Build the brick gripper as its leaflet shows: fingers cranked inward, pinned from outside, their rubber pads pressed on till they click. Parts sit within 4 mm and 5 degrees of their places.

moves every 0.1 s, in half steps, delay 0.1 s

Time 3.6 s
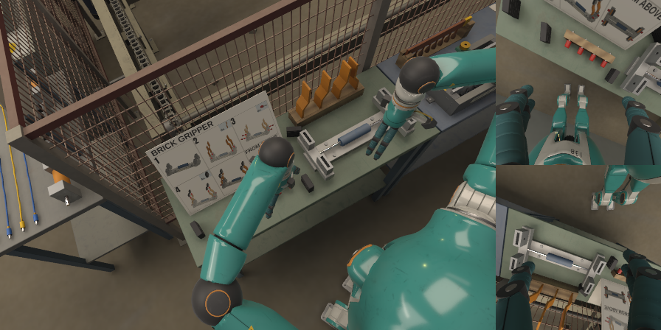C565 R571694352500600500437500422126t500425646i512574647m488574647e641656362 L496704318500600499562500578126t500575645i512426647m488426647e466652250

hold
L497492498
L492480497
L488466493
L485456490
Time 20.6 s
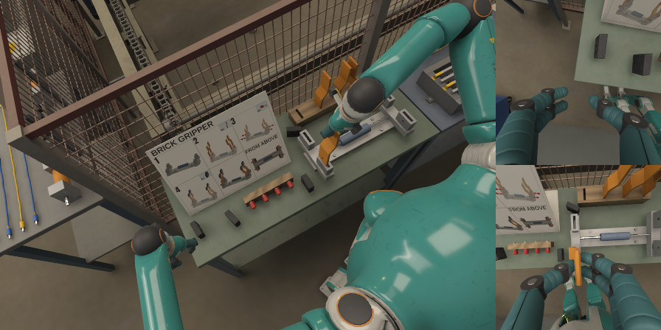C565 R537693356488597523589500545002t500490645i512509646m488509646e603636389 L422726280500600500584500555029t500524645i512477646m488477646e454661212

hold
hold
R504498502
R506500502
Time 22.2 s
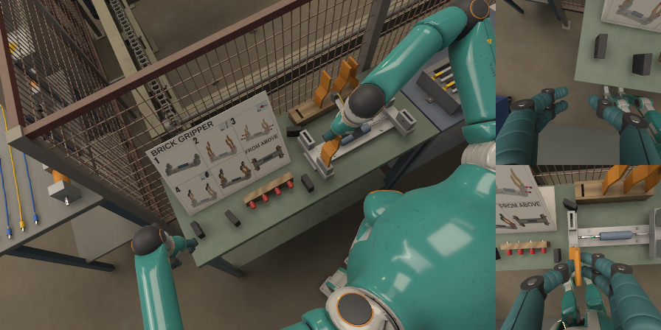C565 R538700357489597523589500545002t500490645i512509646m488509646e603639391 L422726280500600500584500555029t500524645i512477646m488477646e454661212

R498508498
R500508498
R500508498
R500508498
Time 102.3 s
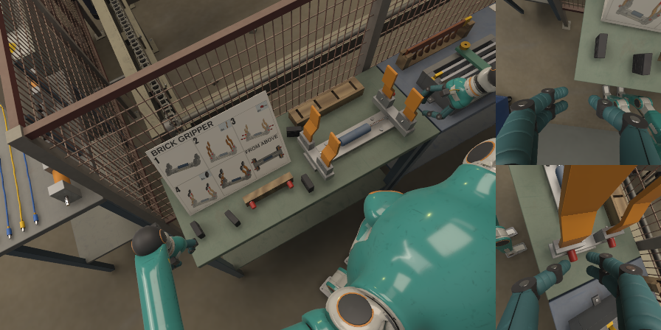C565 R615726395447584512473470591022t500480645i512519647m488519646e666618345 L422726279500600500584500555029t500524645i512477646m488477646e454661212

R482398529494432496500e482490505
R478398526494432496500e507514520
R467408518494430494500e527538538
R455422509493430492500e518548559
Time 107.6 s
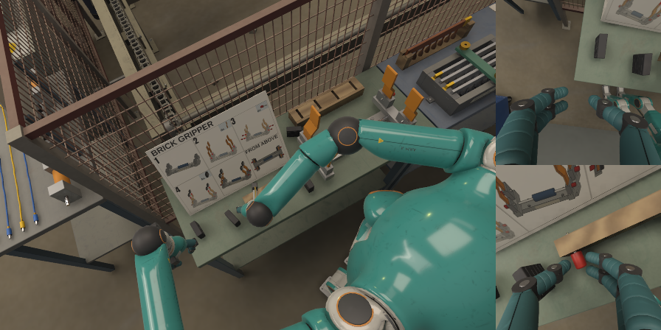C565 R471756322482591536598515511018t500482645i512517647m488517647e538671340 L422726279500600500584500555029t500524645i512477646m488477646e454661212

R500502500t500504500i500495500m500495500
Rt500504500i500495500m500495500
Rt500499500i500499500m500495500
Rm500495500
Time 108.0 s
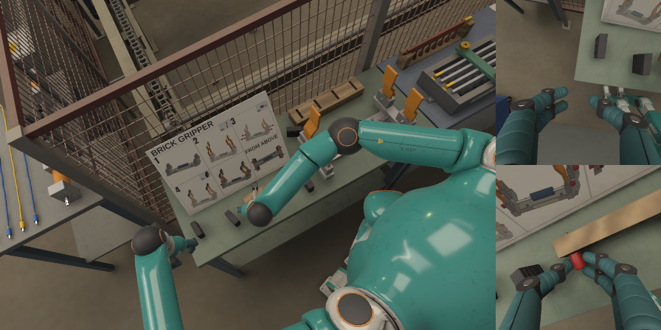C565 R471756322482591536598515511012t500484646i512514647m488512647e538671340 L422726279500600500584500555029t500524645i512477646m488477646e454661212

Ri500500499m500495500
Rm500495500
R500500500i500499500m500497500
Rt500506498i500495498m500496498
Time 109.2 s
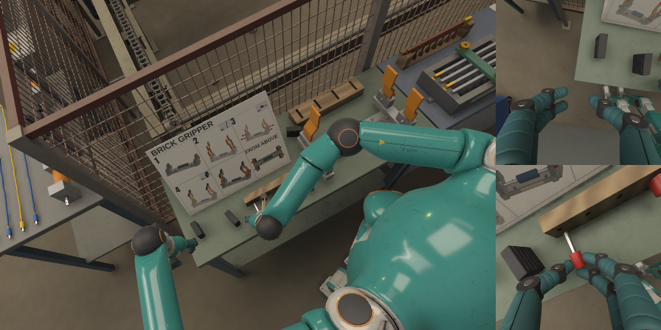C565 R480754313483591537598518501005t500486644i512513647m488503645e538668339 L422726279500600500584500555029t500524645i512477646m488477646e454661212

R577470535492564507500
R572468557493570509500t500514494i500484493m500495498
R563470576495570510500t500515493i500483493m500494497
R554472589497572510500t500516492i500482492m500493497
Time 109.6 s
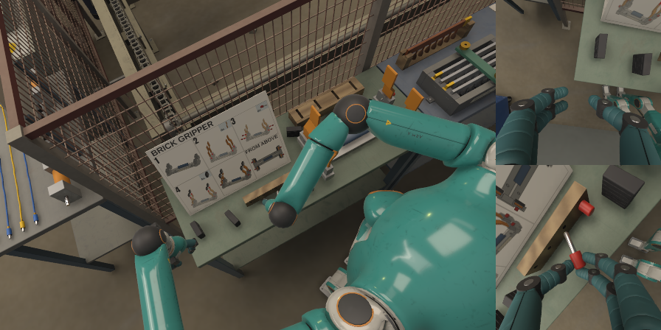C565 R496747325494592538585524453004t500486644i512513647m488503645e544660353 L422726279500600500584500555029t500524645i512477646m488477646e454661212

R544474593497572510500t500516492i500481492e542472563
R535476598499572512500m500494498
R525476603503572512500
R519480601505570510500
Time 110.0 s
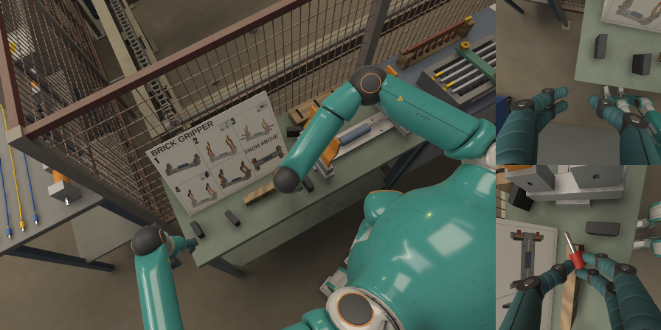C565 R504742346506593537545531416004t500487644i512513647m488502645e554655367 L422726279500600500584500555029t500524645i512477646m488477646e454661212

R513482597505566510500
R508494582504548506500
R504508564502530504500i500480491m500496498
R499520548502514502500
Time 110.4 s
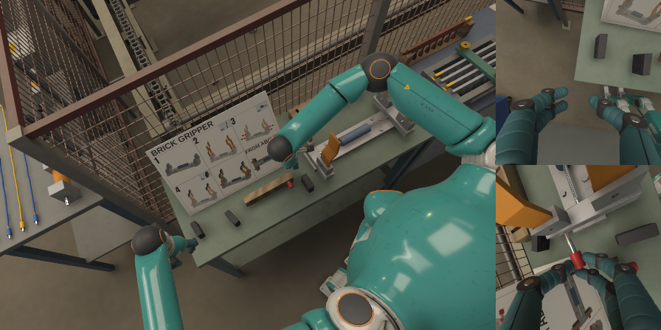C565 R506740364515592535509534407004t500487644i512513647m488502645e560656373 L422726279500600500584500555029t500524645i512477646m488477646e454661212

R496524534
R497516516
hold
hold
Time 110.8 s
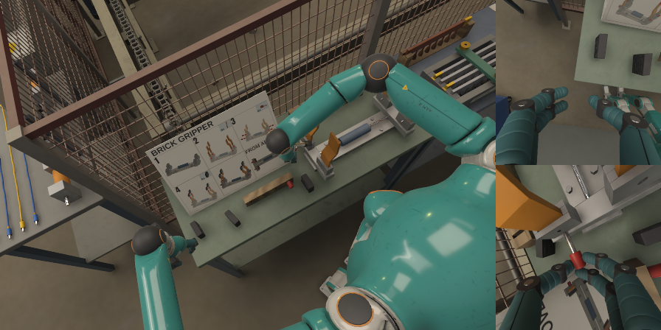C565 R505744369515592536508535407004t500487644i512513647m488502645e560658374 L422726280500600500584500555029t500524645i512477646m488477646e454661212

hold
R500500500
Rm500497499
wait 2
R500500502
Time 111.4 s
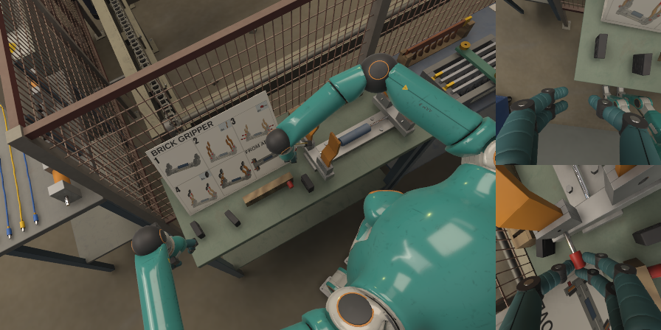C565 R505744369515592536508535407004t500487644i512513647m488502645e560658374 L422726279500600500584500555029t500524645i512477646m488477646e454661212

R499502508502504496500
R497504510504506494500
R497504508502504496500
R503502508
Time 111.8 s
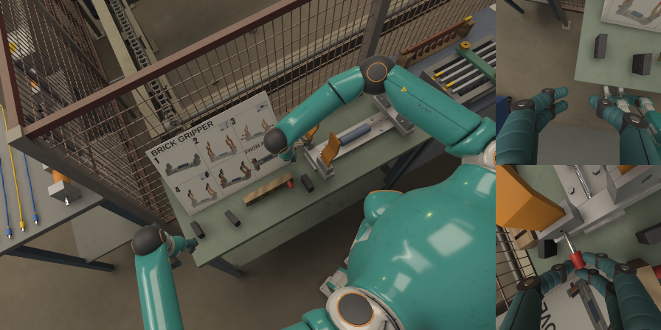C565 R505744370518591537506536407004t500487644i512513647m488502645e558659373 L422726279500600500584500555029t500524645i512477646m488477646e454661212

R509500507i500479490m500498499
R510500505
R510500503
R510500505t500512495i500482492m500501501
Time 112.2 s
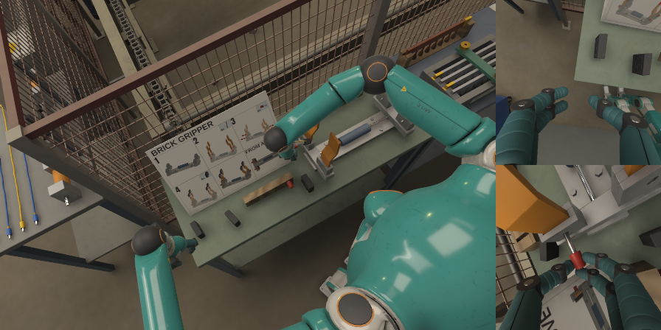C565 R507744372519591536506536407004t500487644i512513647m488502645e560659375 L422726280500600500584500555029t500524645i512477646m488477646e454661212

R510500505t500511495i500483492m500502501
R510500505
R510500505
R510500505
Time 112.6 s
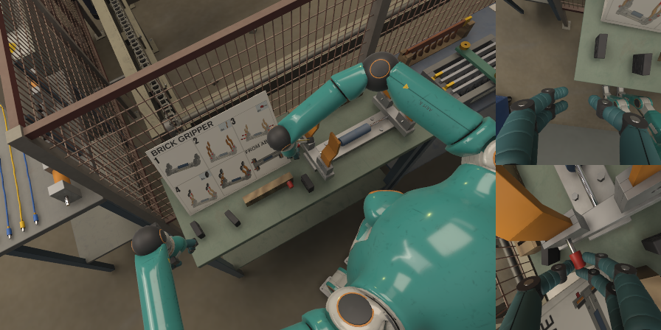C565 R509744373519591537506536407004t500486644i512513647m488503645e561658376 L422726279500600500584500555029t500524645i512477646m488477646e454661212

R510500503
R510500505
R508500505
R508500503
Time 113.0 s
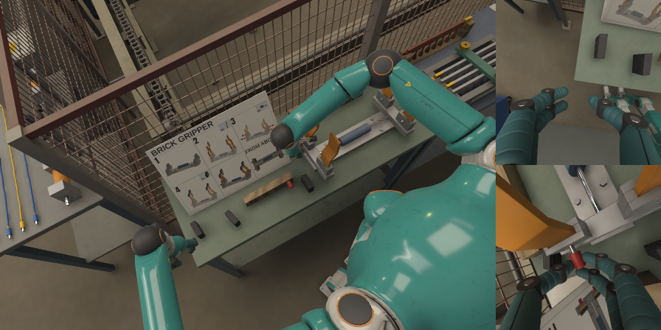C565 R511744374519591537506536407005t500486644i512513647m488503645e563658377 L422726279500600500584500555029t500524645i512477646m488477646e454661212

R510500505
R510500505
R508500503
R504500502
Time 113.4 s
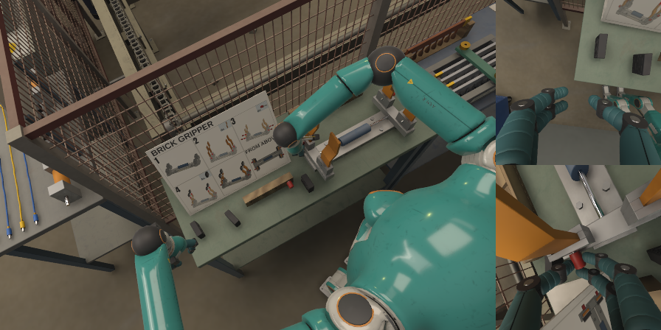C565 R513744375519591537506536407005t500486644i512513647m488503645e565657379 L422726279500600500584500555029t500524645i512477646m488477646e454661212

Rt500512495i500482491
Rt500514494i500480490m500499500
Rt500515493i500479490m500498500
Rt500509496i500488495m500499500
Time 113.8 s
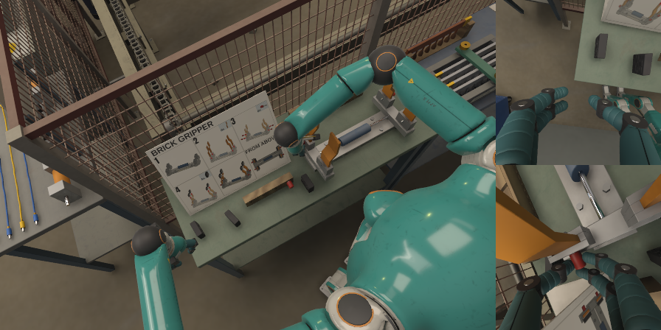C565 R513744375518591536506536407004t500486644i512513646m488503645e565657379 L422726279500600500584500555029t500524645i512477646m488477646e454661212

Rt500501500i500499500m500501500
Rt500499500i500501500m500502500
Rt500497500i500503500m500504500
Rt500496500i500503500m500505501
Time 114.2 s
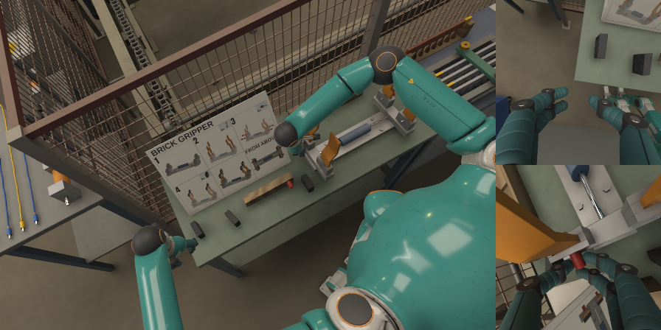C565 R513744375518591536506536407007t500485645i512515647m488503645e565657379 L422726279500600500584500555029t500524645i512477646m488477646e454661212

Rt500494500i500504500m500511501
Ri500504500m500516502
Rt500499501i500502500m500517501
Rt500500501m500513501
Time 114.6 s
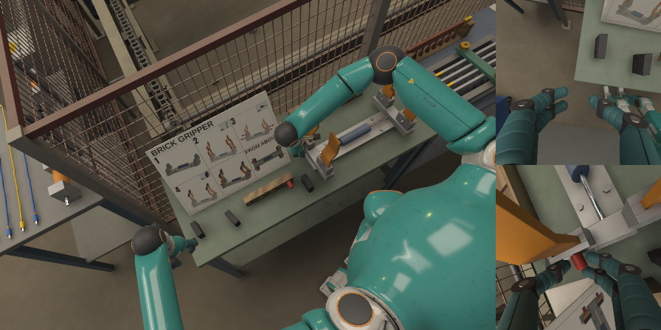C565 R514744375519591537506536407022t500479645i512520647m488517646e565657379 L422726280500600500584500555029t500524645i512477646m488477646e454661212

Rm500503500
Rm500498500
Rm500496500
hold
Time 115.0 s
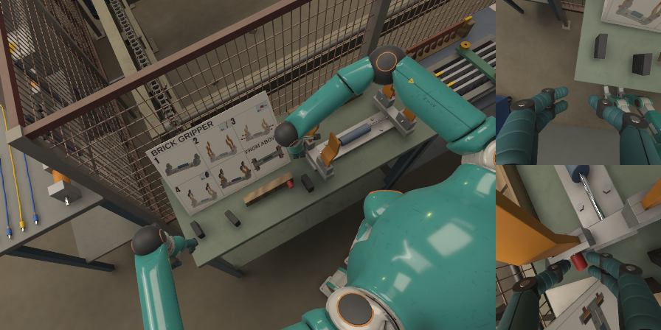C565 R514744375519591537506536407023t500480646i512520647m488520647e565657379 L422726279500600500584500555029t500524645i512477646m488477646e454661212

hold
R495482490
R489466479500498498500
R484464467496484496500
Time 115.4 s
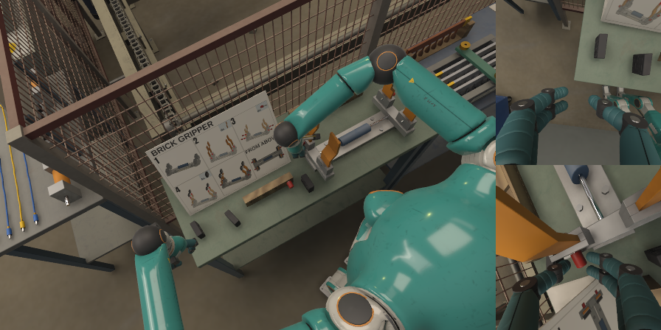C565 R513740373519591537507536407022t500480646i512520647m488519647e564655378 L422726280500600500584500555029t500524645i512477646m488477646e454661212

R483474459489466493500
R485488455485452487500
R485498453483442481500
R485506451485438479500
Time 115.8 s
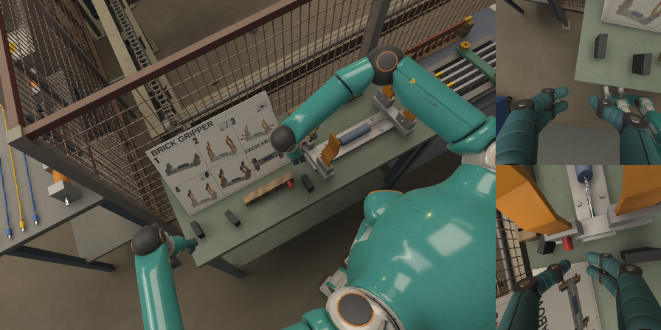C565 R509737363516593533541524412022t500480646i512520647m488519647e562654375 L422726279500600500584500555029t500524645i512477646m488477646e454661212

R485510451489436479500
R487510451490436477500e470506470
R487510451492438476500
R487510449496438474500
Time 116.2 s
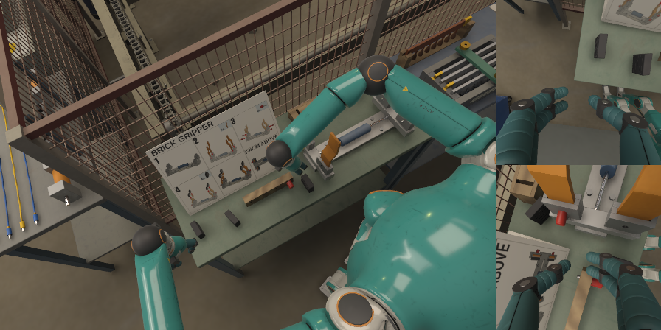C565 R506739353517592534580507441022t500480646i512520647m488519647e555656369 L422726279500600500584500555029t500524645i512477646m488477646e454661212

R486510447498438474500
R486508447502436476500
R487510449504436476500
R487514451508438475500
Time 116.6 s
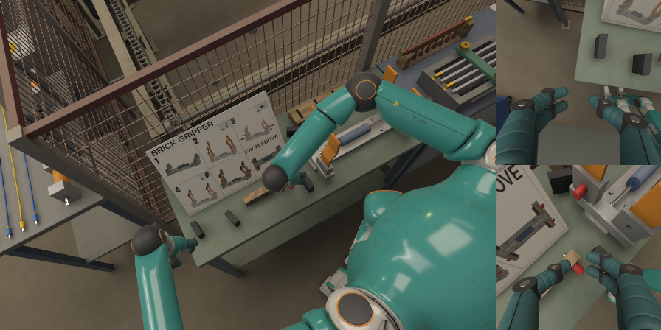C565 R504741343517589542597491479022t500480646i512520647m488519647e549658361 L422726279500600500584500555029t500524645i512477646m488477646e454661212

R489518455511444479500
R494526472507464489500
R497530490
R500522498
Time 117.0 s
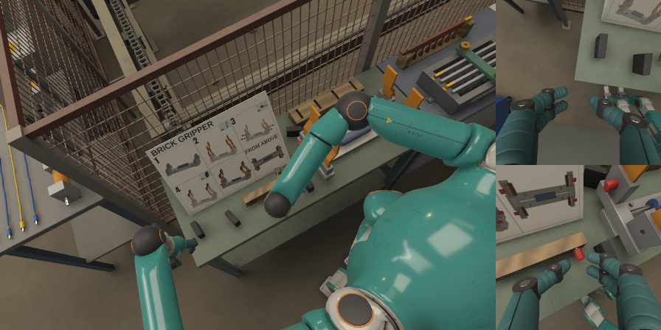C565 R502747335512584552597479511022t500480646i512520647m488519647e543662351 L422726279500600500584500555029t500524645i512477646m488477646e454661212

hold
hold
hold
hold
R502510506
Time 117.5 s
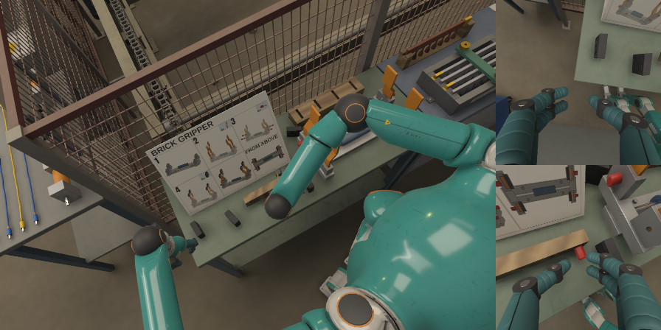C565 R502748335512585552597479511022t500480646i512520647m488519647e543663351 L422726279500600500584500555029t500524645i512477646m488477646e454661212

R507520512
R507526514
R507526514500500498500
R507524514
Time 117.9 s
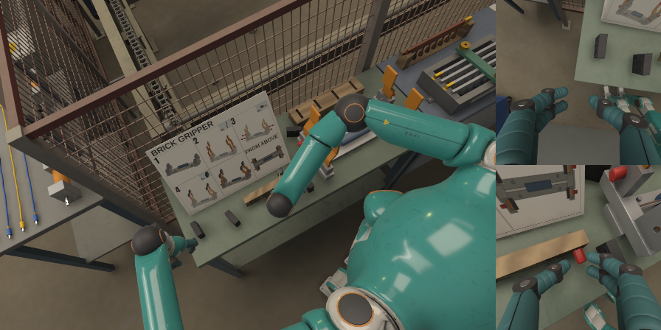C565 R503752337512585552597479511022t500480646i512520647m488519647e543665352 L422726279500600500584500555029t500524645i512477646m488477646e454661212

R507522510t500505500i500495500m500496500
R504514506m500495500
R502506502t500505500i500494500m500495500
R500502500t500505500i500494500m500495500
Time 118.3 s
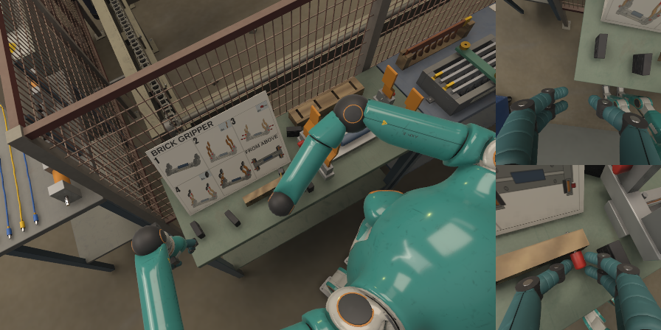C565 R504756339513585552597479511015t500484646i512516647m488516647e543668353 L422726279500600500584500555029t500524645i512477646m488477646e454661212

Rt500501500i500499500m500495500
Rm500495500
Rm500495500
Rm500495500
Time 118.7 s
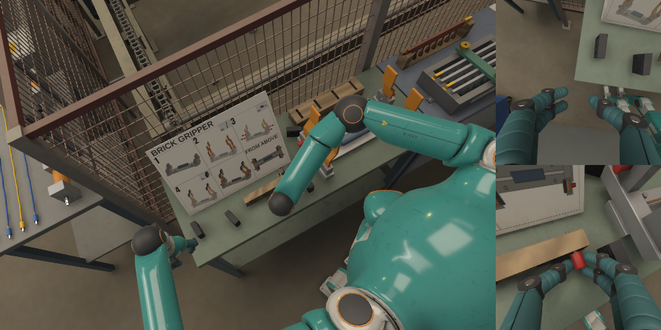C565 R504756339513585552597479511011t500485646i512516647m488510647e543668353 L422726279500600500584500555029t500524645i512477646m488477646e454661212

Rm500495500
Rt500504499i500496499m500498499
Rt500512495i500490496m500494496
R500500498t500515493i500487495m500491495
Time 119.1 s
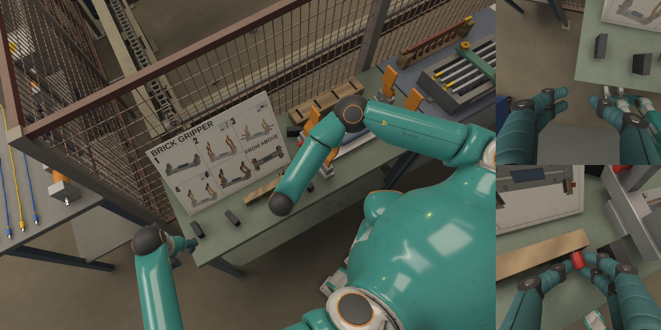C565 R504756339513585552597479511009t500485646i512515647m488508647e543668353 L422726279500600500584500555029t500524645i512477646m488477646e454661212

R507500485m500492496
R516500469i500486495m500495499
R519498461500498502500
R520496463498502502500m500497499
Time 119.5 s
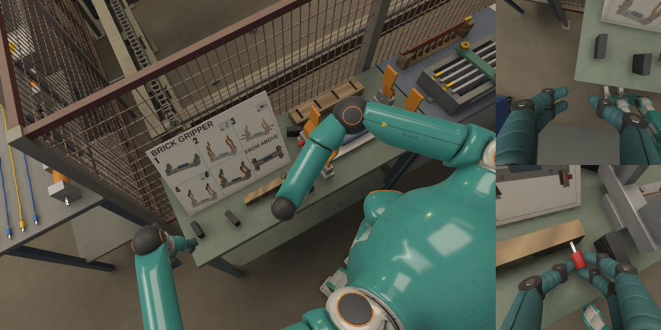C565 R507756334512585552597479511005t500488645i512515647m488504645e543667351 L422726279500600500584500555029t500524645i512477646m488477646e454661212

R516488473494520506500i500486494
R511480487493538513500
R508472499491552521500
R506466506490562525500
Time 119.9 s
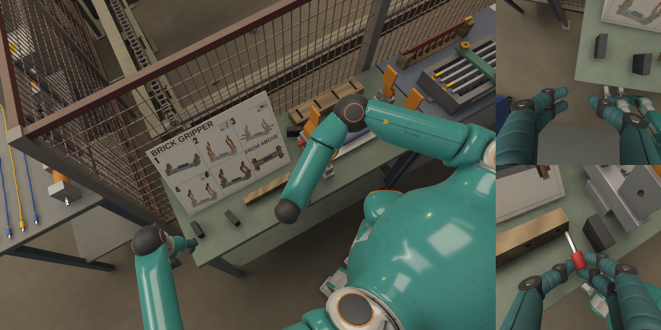C565 R510752330515588544599489487004t500488645i512515647m488504645e544665354 L422726279500600500584500555029t500524645i512477646m488477646e454661212

R507466510492568527500
R509468511496568526500
R511470513500568526500e524468530
R513472513504566526500t500514493i500484493m500496498
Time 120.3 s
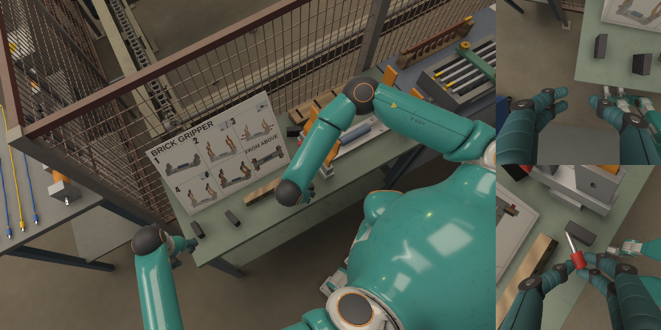C565 R511746332516593533584505446004t500488645i512515647m488504645e549661361 L422726279500600500584500555029t500524645i512477646m488477646e454661212

R517476517508568526500t500516493i500482493m500494498
R519480519510568523500t500518492i500481492m500493497
R521484521513568521500
R519486521515564519500t500517492
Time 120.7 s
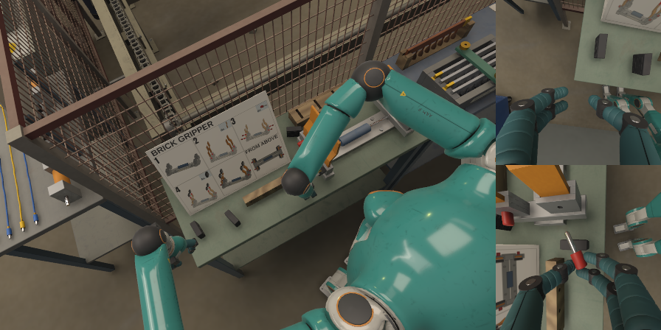C565 R516740336514594532538525411003t500488645i512515647m488503645e554654367 L422726279500600500584500555029t500524645i512477646m488477646e454661212

R516496527513552515500
R510508531511538509500
R504518534506520504500
R500522530502506502500i500480491m500495498
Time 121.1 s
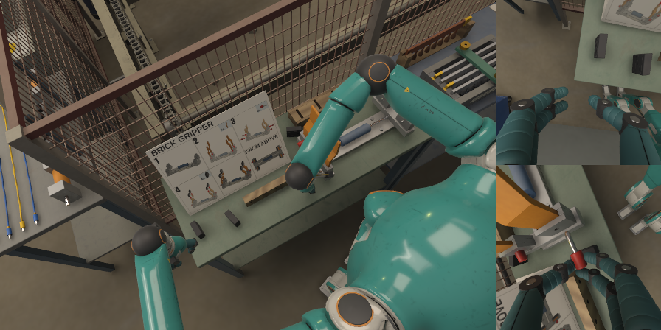C565 R518741342515592535509534406003t500488645i512515647m488503645e556652368 L422726279500600500584500555029t500524645i512477646m488477646e454661212

R499516518
hold
hold
hold
hold
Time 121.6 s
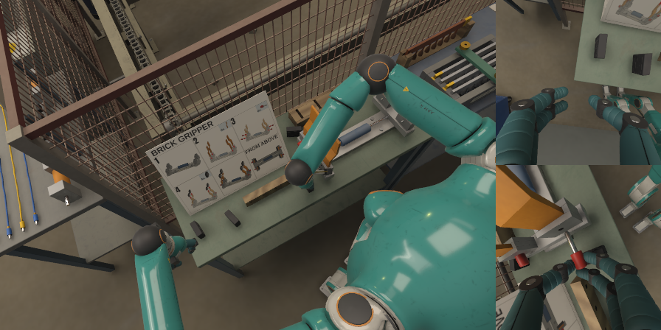C565 R518743345515592535508535406003t500488645i512515647m488503645e557654370 L422726279500600500584500555029t500524645i512477646m488477646e454661212

R498500502
R498502506
R499504510502502498500
R501504510
R505502508
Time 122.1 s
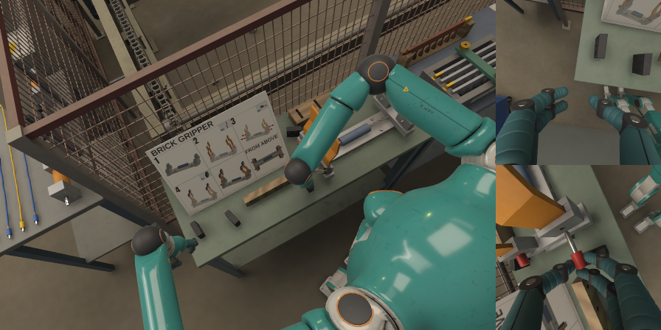C565 R518744346516592536507535407003t500488645i512515647m488503645e557654370 L422726279500600500584500555029t500524645i512477646m488477646e454661212

R509502507
R508502505
R508500505
R508500505m500496499
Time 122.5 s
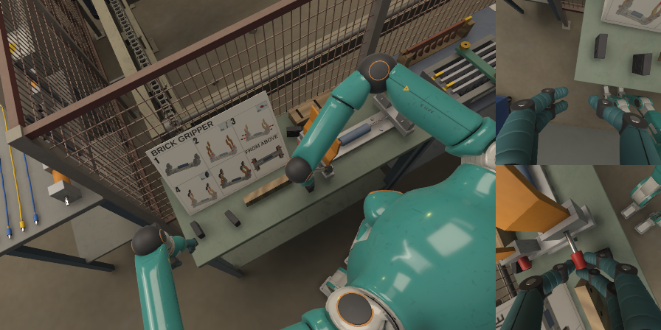C565 R519744348516592536507535407003t500488645i512515647m488503645e558654371 L422726279500600500584500555029t500524645i512477646m488477646e454661212

R510500505
R510500503
R508500505
R508500505
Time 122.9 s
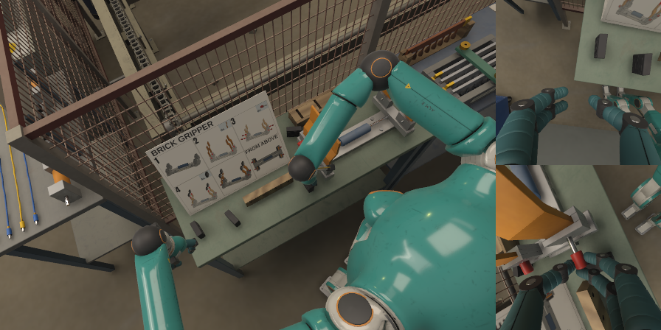C565 R521744349516592536507535407004t500488645i512515647m488503645e560654373 L422726279500600500584500555029t500524645i512477646m488477646e454661212

R510500503
R510500503i500479490
R508500505
R508500505
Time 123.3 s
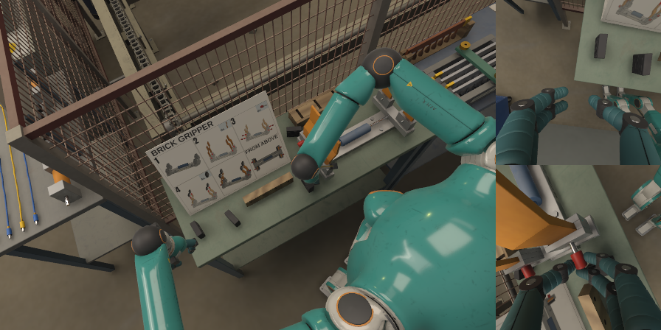C565 R523744350516592536507535407003t500488645i512515647m488503645e561653374 L422726279500600500584500555029t500524645i512477646m488477646e454661212

R510500503
R510500503
R508498505t500514493i500481491m500499499
R508500505
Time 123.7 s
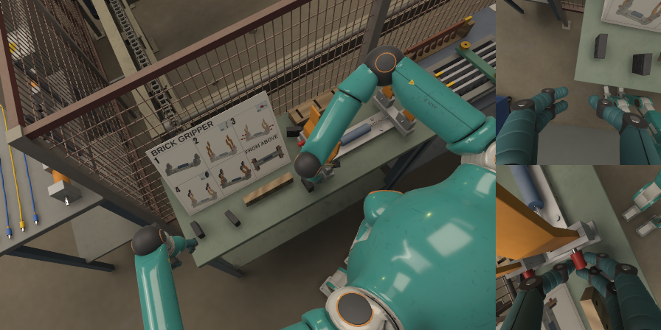C565 R525744351516592536507535407003t500488645i512515647m488503645e563653376 L422726279500600500584500555029t500524645i512477646m488477646e454661212

R506500504t500511495i500483492m500501500
hold
Rt500512494i500482492m500499500
Rt500511495m500500501
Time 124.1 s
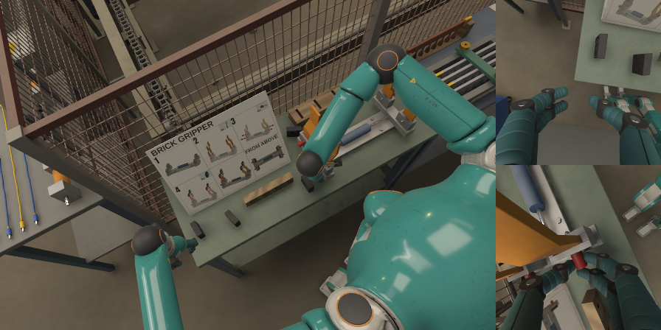C565 R526744351516592536507535407004t500488645i512515647m488504645e563653376 L422726279500600500584500555029t500524645i512477646m488477646e454661212

Ri500483493
Rt500505498i500492497m500500501
Rt500499500i500501500m500500499
R502500500t500498500i500502500m500502499
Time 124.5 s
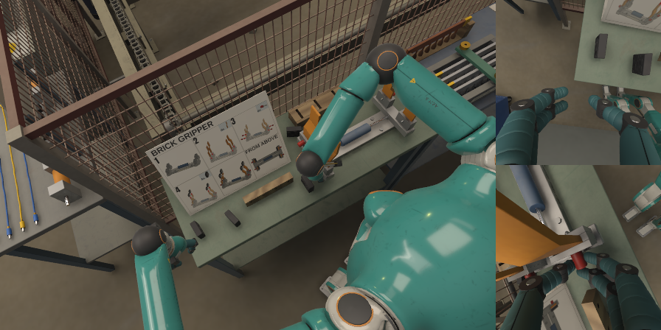C565 R526744351516592536507535407005t500487645i512516647m488504646e563653376 L422726279500600500584500555029t500524645i512477646m488477646e454661212

Rt500497500i500503500m500504500
Rt500497500i500503500m500505500
Rt500494500i500505500m500513501
Rm500515501
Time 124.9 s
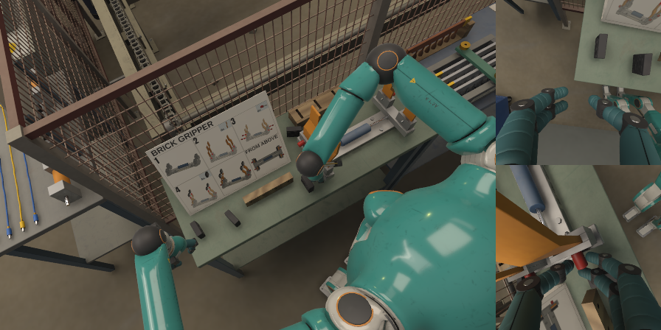C565 R526744351516592536507535407014t500484645i512520647m488509645e563653376 L422726279500600500584500555029t500524645i512477646m488477646e454661212

Ri500501499m500515501
Ri500498499m500507501
Ri500497500m500501501
Rm500498500
